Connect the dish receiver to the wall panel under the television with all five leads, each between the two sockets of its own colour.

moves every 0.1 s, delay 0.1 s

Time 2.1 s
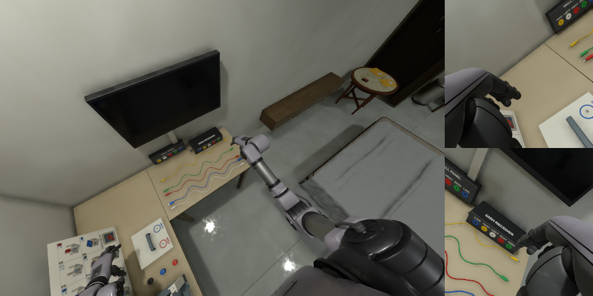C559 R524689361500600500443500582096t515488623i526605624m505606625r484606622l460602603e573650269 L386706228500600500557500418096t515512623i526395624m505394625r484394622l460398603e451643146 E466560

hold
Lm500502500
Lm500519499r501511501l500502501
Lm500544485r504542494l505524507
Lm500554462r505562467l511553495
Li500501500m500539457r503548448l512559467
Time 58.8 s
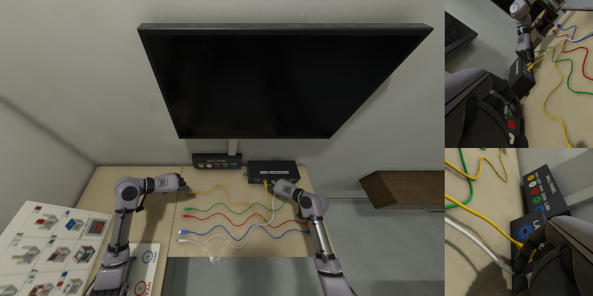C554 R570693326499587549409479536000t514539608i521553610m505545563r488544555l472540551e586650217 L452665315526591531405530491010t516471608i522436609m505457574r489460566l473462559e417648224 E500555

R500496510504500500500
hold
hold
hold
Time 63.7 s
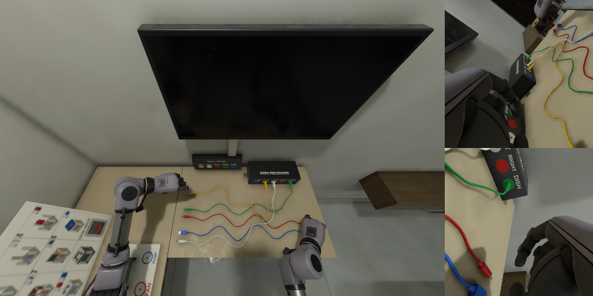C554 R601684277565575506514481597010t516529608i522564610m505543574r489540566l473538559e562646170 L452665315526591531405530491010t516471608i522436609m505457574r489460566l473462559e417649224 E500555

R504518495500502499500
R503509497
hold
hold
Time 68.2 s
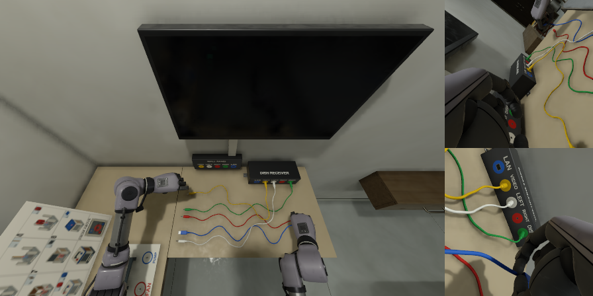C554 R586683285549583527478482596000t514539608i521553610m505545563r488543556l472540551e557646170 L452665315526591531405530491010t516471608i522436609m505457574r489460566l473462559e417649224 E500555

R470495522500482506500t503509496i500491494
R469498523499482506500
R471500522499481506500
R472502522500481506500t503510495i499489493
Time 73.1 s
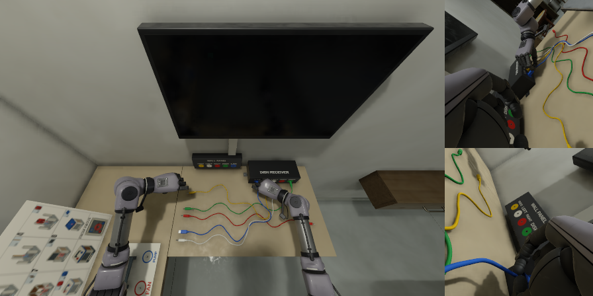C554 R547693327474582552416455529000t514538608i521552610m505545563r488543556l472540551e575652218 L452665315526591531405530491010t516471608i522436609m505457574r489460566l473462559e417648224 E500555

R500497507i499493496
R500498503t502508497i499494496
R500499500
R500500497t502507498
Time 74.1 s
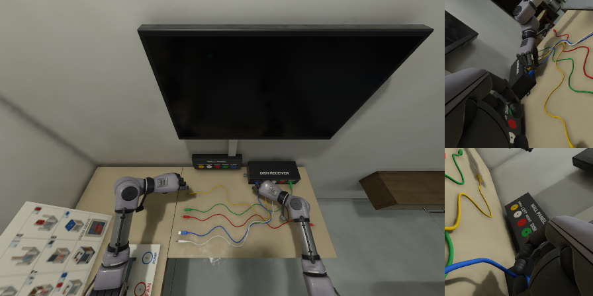C554 R547693326474581553416454529000t514538609i521552610m505544565r488542557l472540552e576653216 L452665316526591531405530491010t516471608i522436609m505457574r489460566l473462559e417649224 E500555

R500501496t502495500i501507499m500500506r500499505l500499504
R500500496t501491501i501511500m500500507r500499506l500498506
R500498496t501491500m500500506r500499505l500499504
R500493496t500495500r500499503l500500503
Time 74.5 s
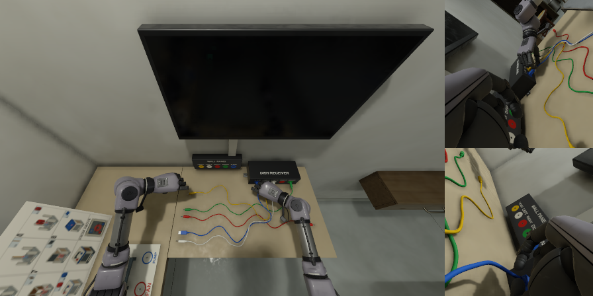C554 R547693324474581553416454529005t515532609i522561610m505543572r489541564l473538558e576653215 L452665315526591531405530491010t516471608i522436609m505457574r489460566l473462559e417649224 E500555

R500488494i500502500l500500501
R501480489t500499500r500500501
R501474485500501499500
R500478486500506498500
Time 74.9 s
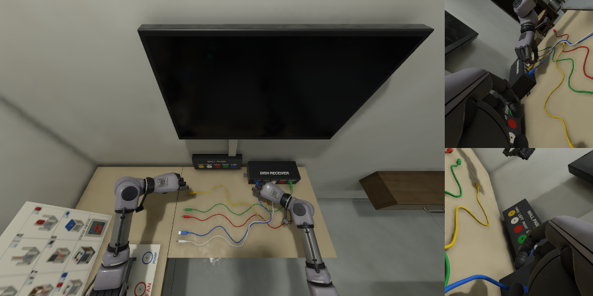C554 R547686321475581553416455529010t516529608i522564610m505543574r489540566l473538559e577653211 L452665315526591531405530491010t516471608i522436609m505457574r489460566l473462559e417649224 E500555

R501485489499512497500
R503489490499516497500
R507489489499517496500
R512490487499518495500
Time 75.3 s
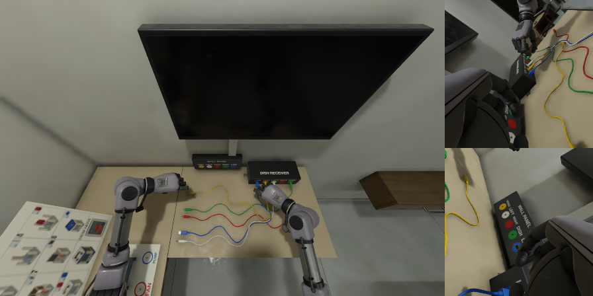C554 R549679315488583555421459545010t516529608i522564610m505543574r489540566l473538559e573653201 L452665316526591531405530491010t516471608i522436609m505457574r489460566l473462559e417649224 E500555

R514492486499518495500
R517494485498518495500
R519495485498517495500
R522496485499517495500
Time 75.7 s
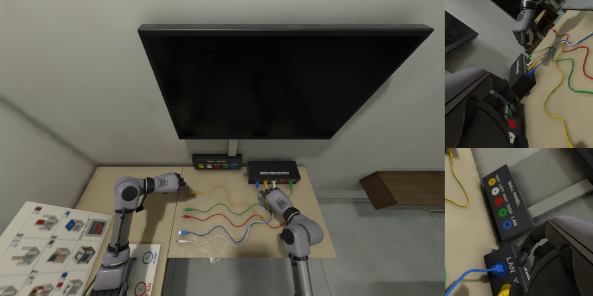C554 R556676309509584553433465566010t516529608i522564610m505543574r489540566l473538559e562653191 L452665315526591531405530491010t516471608i522436609m505457574r489460566l473462559e417649224 E500555

R524498484499518495500
R525499484498518495500
R525500484498518495500
R526502485498518495500
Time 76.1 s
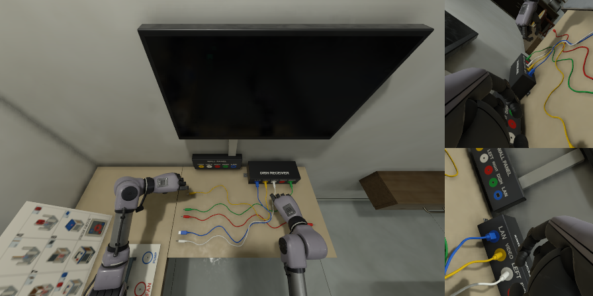C554 R568674302527584547450471582010t516529608i522564610m505543574r489540566l473538559e555652183 L452665315526591531405530491010t516471608i522436609m505457574r489460566l473462559e417649224 E500555

R527503485499518495500
R527505485498517494500
R527506486498517494500
R527507487498518495500
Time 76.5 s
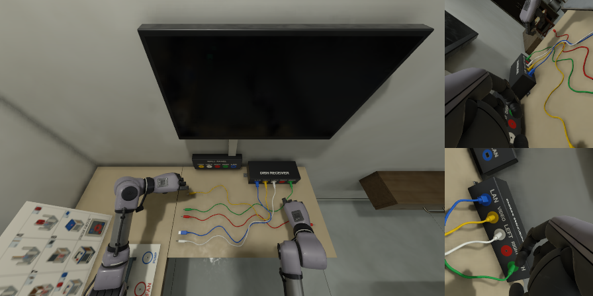C554 R580675295544582536471475593010t516529608i522564610m505543574r489540566l473538559e553650178 L452665315526591531405530491010t516471608i522436609m505457574r489460566l473462559e417649224 E500555

R526508487498518495500
R525510488498518495500
R524511489498518495500
R521512491498518495500
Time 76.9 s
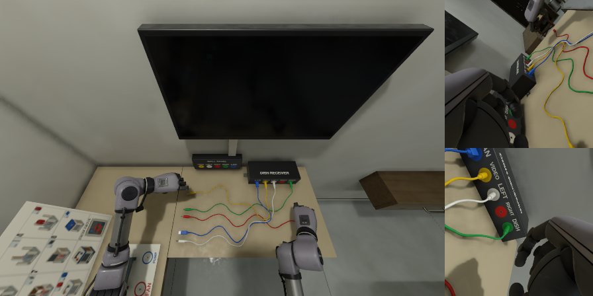C554 R592679289557580520496479598010t516529608i522564610m505543574r489540566l473538559e556649176 L452665315526591531405530491010t516471608i522436609m505457574r489460566l473462559e417649224 E500555

R519513492498517495500
R516513494499517495500
R514514495499516495500
R511518496499511497500
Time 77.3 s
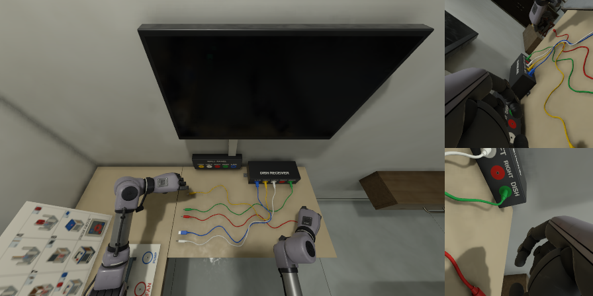C554 R600684285565576502520480596010t516529608i522564610m505543574r489540566l473538559e558651180 L452665315526591531405530491010t516471608i522436609m505457574r489460566l473462559e417649224 E500555

R508519496
R505513497
hold
hold
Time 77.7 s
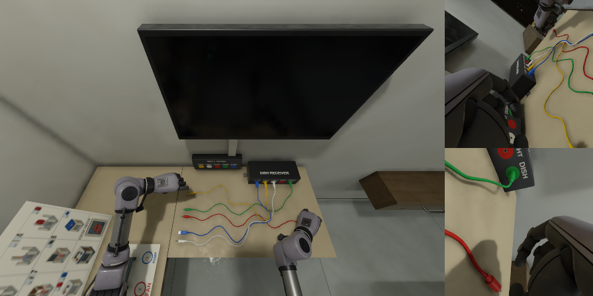C554 R603691284567574497526480595010t516529608i522564610m505543574r489540566l473538559e560651182 L453665315526591531405530491010t516471608i522436609m505457574r489460566l473462559e417649224 E500555

hold
R499507500500501500500
R498514500500502499500
R497518500500502500500
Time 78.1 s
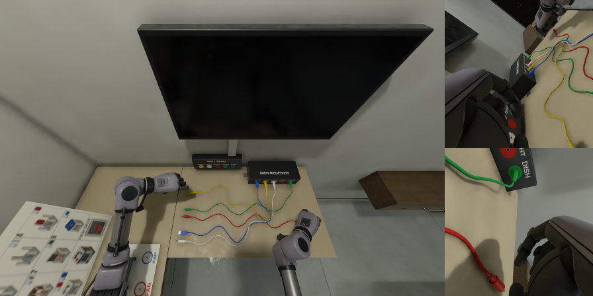C554 R603693284567574496527480594010t516529608i522564610m505543574r489540566l473538559e560651182 L452665315526591531405530491010t516471608i522436609m505457574r489460566l473462559e417649224 E500555

R497519500
R499515500500501500500
R500511499
R500505500
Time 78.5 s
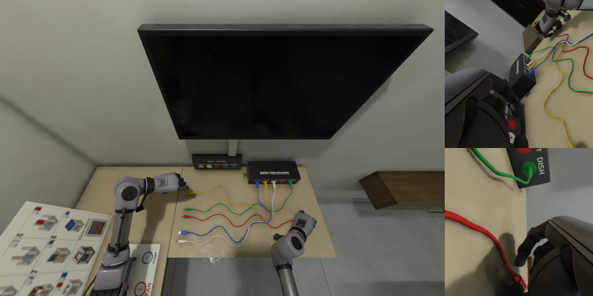C554 R602699283567574495528480594010t516529608i522564610m505543574r489540566l473538559e559652184 L452665315526591531405530491010t516471608i522436609m505457574r489460566l473462559e417649224 E500555

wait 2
Rt502502501i500498500
Rt501505501i499495500
Ri499495500
Ri499494499
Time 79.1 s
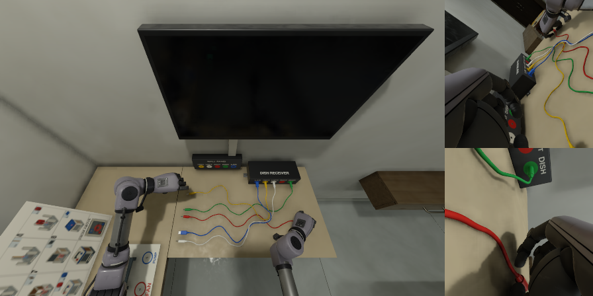C554 R602700284567574495529481594007t514530608i522562610m505543574r489540566l473538559e559652184 L452665315526591531405530491010t516471608i522436609m505457574r489460566l473462559e417649224 E500555

Rt501502500i500495500
Rt501502500i500495500
Rt501503500i500495500
Rt500504500i499495500
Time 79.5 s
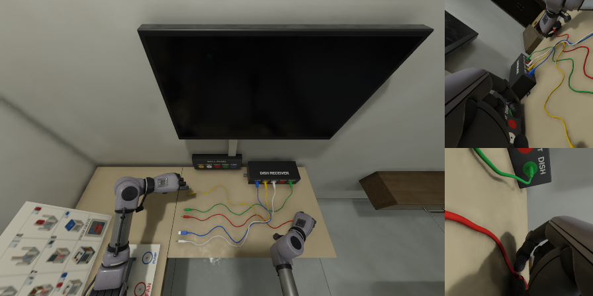C554 R602700284567574495529480594001t515534609i522556610m505543574r489540566l473538559e559652184 L452665316526591531405530491010t516471608i522436609m505457574r489460566l473462559e417649224 E500555

R500503498t500504500i499495500
Rt500499500i500499500
Rt501503498i500497498m500500499r500500499l500500499
Rt501505497i500496497m500500497r500500497l500500497
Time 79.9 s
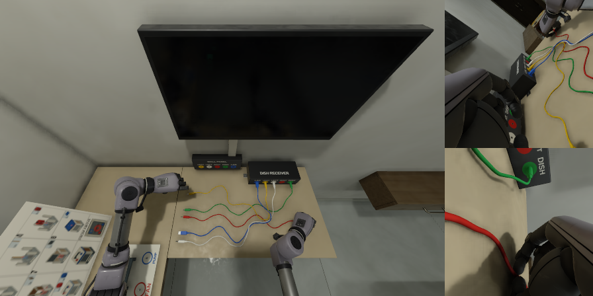C554 R602700284567574495529480594000t515536609i521553610m505543574r489540566l473538559e559652184 L452665316526591532405530491010t516471608i522436609m505457574r489460566l473462559e417649224 E500555

Ri500495498
Rm500500497r500500497l500500498
Rm500500497r500500497l500500498
Rm500500497r500500497l500500498
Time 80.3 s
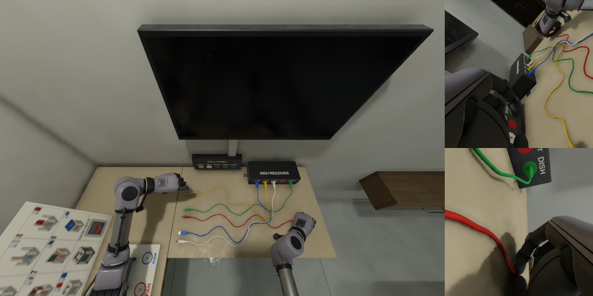C554 R602700284567574495529480594000t515537608i521553609m505543571r489540563l473538557e559652184 L453665316526591532405530491010t516471608i522436609m505457574r489460566l473462559e417649224 E500555

Rm500500497r500500497l500500498
Rt501506498m500500497r500501498l500501498
R500500497t502509496i499491496m500500497r500501498
R500497498499499500500t502512494i499489493r500501498l500501498
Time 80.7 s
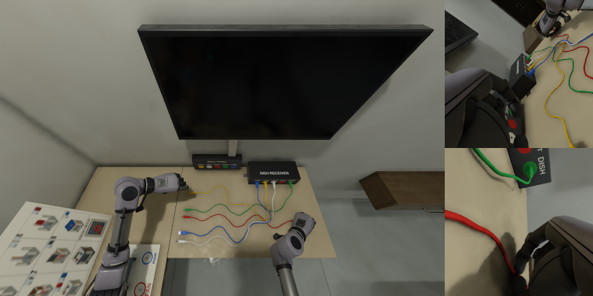C554 R602700284567574495529480594000t515537608i521553609m505544567r489541559l473538554e559652184 L453665316526591532405530491010t516471608i522436609m505457574r489460566l473462559e417649224 E500555

R499489499499496501500i499488493m500501498r500501498
R499480502499492501500t502508496i499491495m500501498r500501498l500501498
R498477503499487502500t503505498i500494497m500501498
R496477505499484503500t503506498r500501499l500501499
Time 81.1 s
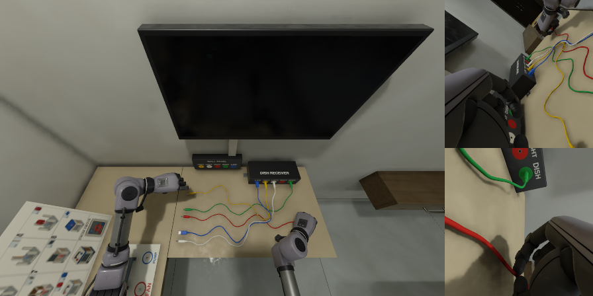C554 R602695284566575498523482596000t513538608i521553610m505544564r488542557l472539552e560651182 L452665315526591531405530491010t516471608i522436609m505457574r489460566l473462559e417649224 E500555

R494479507498483503500t503506497i500493496
R492480510498482503500t503508496i500492495
R491484512499483504500t503509496i499491494
R492486513499483504500t503510495
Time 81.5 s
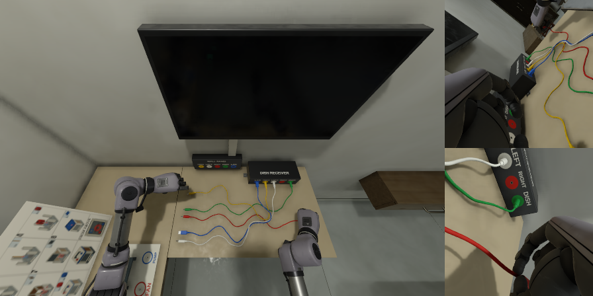C554 R599686287561578513499485599000t514538608i521552610m505545563r488543556l472540551e564649177 L452665315526591531405530491010t516471608i522436609m505457574r489460566l473462559e417649224 E500555

R491489514498483503500t503508496
R490490515498482503500t503507497i500493496
R490493515498482504500t503506497m500500499
R491496515498483504500t503507497
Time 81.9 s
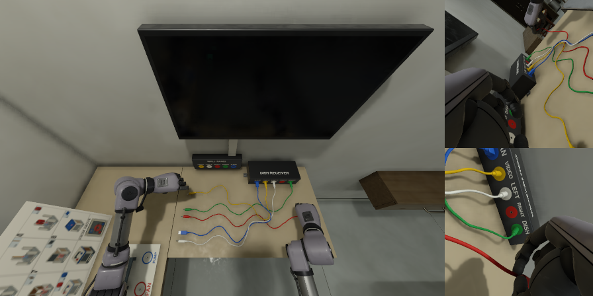C554 R594681294552581526474486596000t514538608i521552610m505545563r488543556l472540551e571649179 L452665315526591531405530491010t516471608i522436609m505457574r489460566l473462559e417649224 E500555

R491498515499483504500t503509496i500491494
R491500516499482504500t503510495
R492502515498482504500t503511495i499489493
R492504514498483504500t503512494i499488492
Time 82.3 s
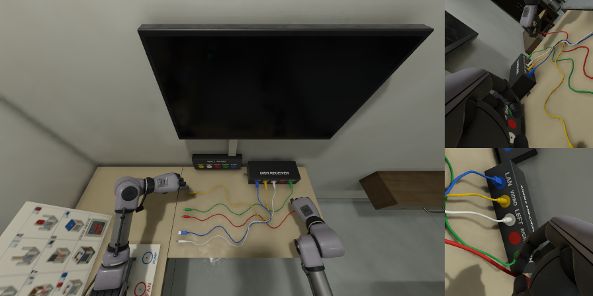C554 R590680301540584536450486586000t514539608i521552610m505545562r488543556l472540551e582648184 L452665315526591531405530491010t516471608i522436609m505457574r489460566l473462559e417649224 E500555

R493506514498483504500
R493507514498483504500
R495509513498483504500
R495509512498482504500
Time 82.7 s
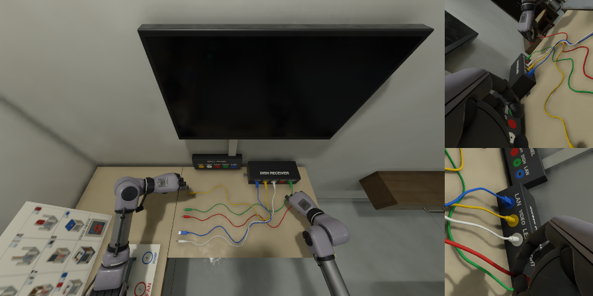C554 R586683308525587542431486571000t514539608i521552610m505545562r488543556l472540551e592646191 L452665315526591531405530491010t516471608i522436609m505457574r489460566l473462559e417649224 E500555

R496510512498482504500
R497511511498483504500
R498513511498484504500
R498514512499485504500
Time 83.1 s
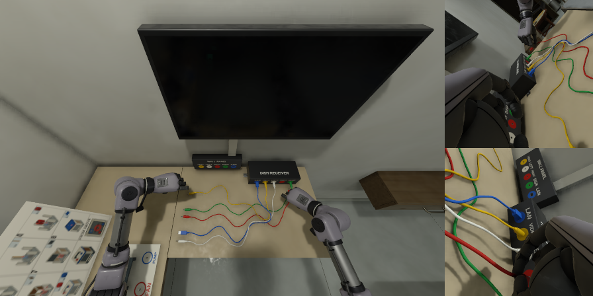C554 R583687313510589544415484551000t514539608i521552610m505545562r488543556l472540551e600643200 L452665315526591532405530491010t516471608i522436609m505457574r489460566l473462559e417649224 E500555

R498513514499491502500
R498513515
R498508510t503510495i499490493
R499503503t503507497i500493496
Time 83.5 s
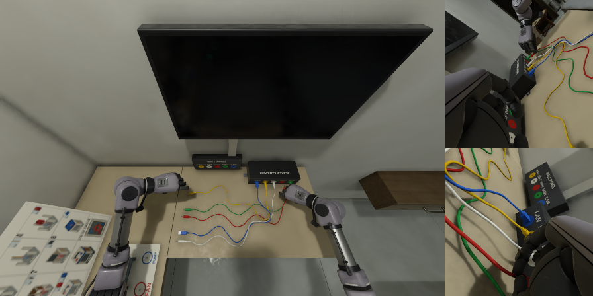C554 R582693319500590544410482538000t514539608i521552610m505545562r488543556l472540551e599644211 L452665316526591532405530491010t516471608i522436609m505457574r489460566l473462559e417649224 E500555

Rt502505497i499494496
hold
hold
R499499502501499500500
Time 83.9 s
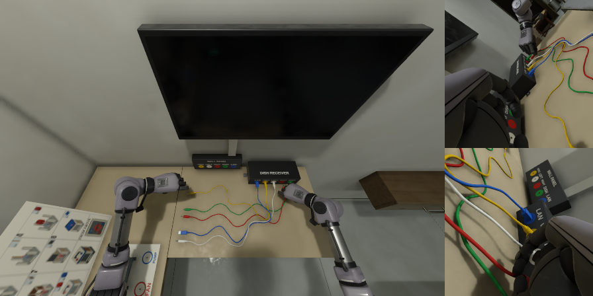C554 R582694320501590543410482539000t514538608i521552610m505545562r488543556l472540551e598645212 L452665315526591531405530491010t516471608i522436609m505457574r489460566l473462559e417649224 E500555

R499498504501497500500
R499498505501496500500
R499499506500497500500
R499500506500498500500
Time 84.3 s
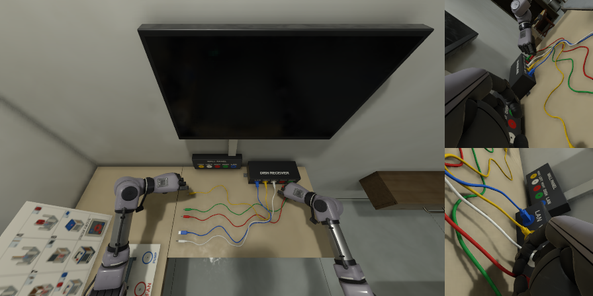C554 R582693321499589545408481535000t514538608i521552610m505545562r488543556l472540551e598645214 L452665315526591531405530491010t516471608i522436609m505457574r489460566l473462559e417649224 E500555

R499499506
R500499505
R501499505
hold
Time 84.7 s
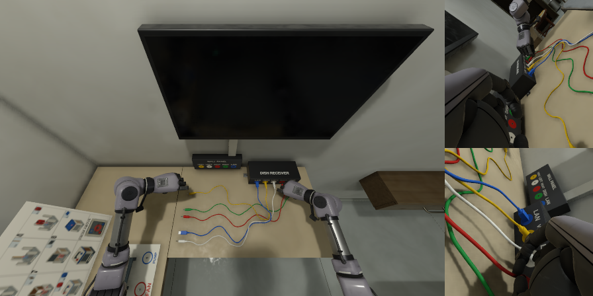C554 R581693323498589545408481534000t514538608i521552610m505545562r488543556l472540551e597645217 L452665315526591531405530491010t516471608i522436609m505457574r489460566l473462559e417649224 E500555

R500500502
Rt503507497i500493496
hold
Rt503508497i500492495
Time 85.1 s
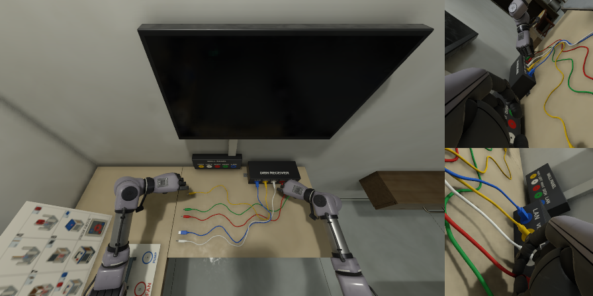C554 R581693324498589545408481534000t514538608i521552610m505545562r488543556l472540551e596645218 L452665315526591531405530491010t516471608i522436609m505457574r489460566l473462559e417649224 E500555

R500499502501500500500t503510496i499491494
R500499504502500500500t503511495i499490493
R500499505503500500500t503512494i499489492
R500499506503500500500i499488492
R500499506503500500500
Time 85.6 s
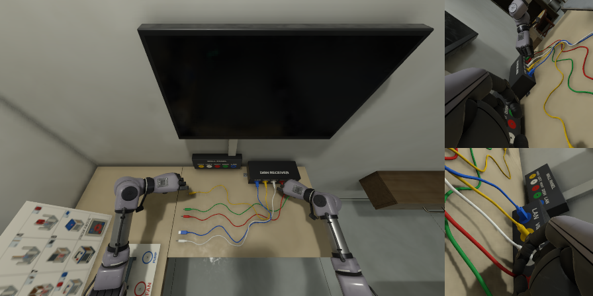C554 R581693325498588547408481533000t514538608i521552610m505545562r488543556l472540551e596645218 L452665315526591531405530491010t516471608i522436609m505457574r489460566l473462559e417649224 E500555

R500498507504500500500
R500498507504500500500
R500498508504500500500
R499497508
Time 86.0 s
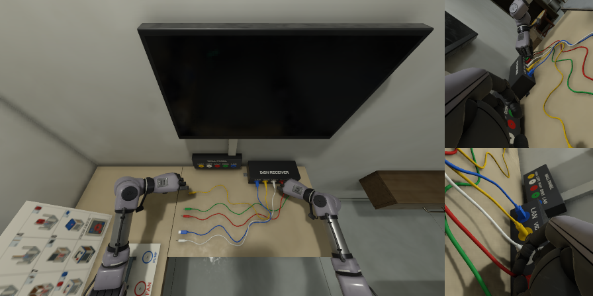C554 R581693326498586550408479532000t514538608i521551610m505545562r488543556l472540551e596645218 L452665315526591531405530491010t516471608i522436609m505457574r489460566l473462559e417648224 E500555

R499497508502500500500
hold
hold
hold
